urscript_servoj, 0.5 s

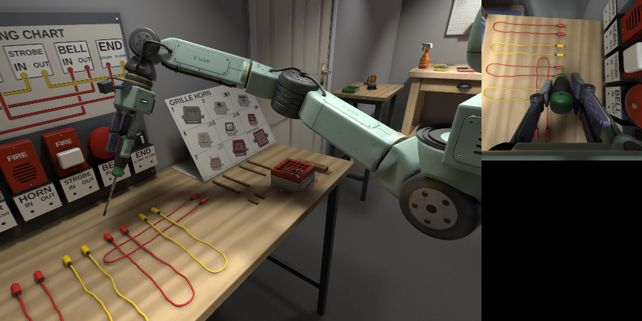R joints 5 109 -81 54 -58 88 -49, 780 370 217, -9 48 -87, 97 24 3, 31. Torso joints 616. Base. Camera 131 483 449, 73 -52 -44, -60 -80 -6
servoj([0.0872, 1.9100, -1.4096, 0.9346, -1.0044, 1.5391, -0.8544])
rq_move(189)
set_torso([0.616])
set_base([0.000, 0.000, 0.0000])

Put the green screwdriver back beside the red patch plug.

servoj([0.0033, 1.7848, -1.4396, 0.8823, -1.0354, 1.3902, -0.8374])
rq_move(195)
